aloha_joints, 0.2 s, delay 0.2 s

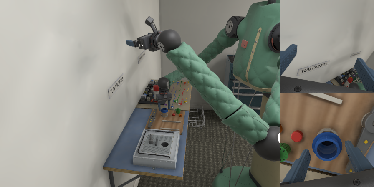R joints 8 52 -32 116 -133 90 -57, 555 -359 67, -1 0 -100, 99 11 -1, 66. L joints 50 40 -26 114 -85 48 -10, 781 114 698, 38 -92 -7, -91 -39 13, 110. Torso joints 825. Camera 936 1116 884, -12 -90 -41, -98 17 -7
[0.876, 0.697, -0.462, 1.993, -1.488, 0.838, -0.177, 1.00, 0.134, 0.909, -0.554, 2.030, -2.315, 1.575, -0.991, 0.60, 0.825]

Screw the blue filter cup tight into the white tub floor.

[0.876, 0.697, -0.462, 1.993, -1.488, 0.838, -0.177, 1.00, 0.132, 0.905, -0.560, 2.022, -2.322, 1.565, -0.993, 0.60, 0.825]
